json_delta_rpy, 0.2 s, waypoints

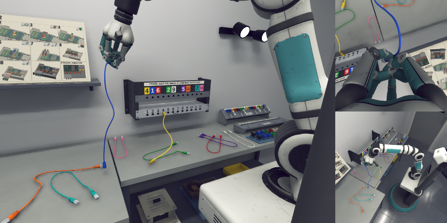R 559 356 1299, 33 25 -91, 84 37 40, 4, tips 0 -6 140, -14 4 115, 5 6 138, -6 13 140, 20 7 90. Base. Camera -142 447 1308, 87 -40 -27, -41 -91 2

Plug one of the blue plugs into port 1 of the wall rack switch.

{"arm": {"position": {"x": 1.0, "y": 1.2, "z": -14.3}, "rotation": {"roll": -0.8, "pitch": 1.3, "yaw": 0.0}, "grip": 0.00, "thumb": {"thumb_x": 0.0, "thumb_y": 14.5, "thumb_z": -11.9}, "index": {"index_x": -4.8, "index_y": 1.4, "index_z": -8.1}, "middle": {"middle_x": -7.6, "middle_y": -10.4, "middle_z": -10.2}, "ring": {"ring_x": 3.6, "ring_y": -12.9, "ring_z": -8.1}, "little": {"little_x": -0.7, "little_y": -0.6, "little_z": 3.4}}, "base": {"forward": 0.0, "left": 0.1, "turn_left": 0.0}}
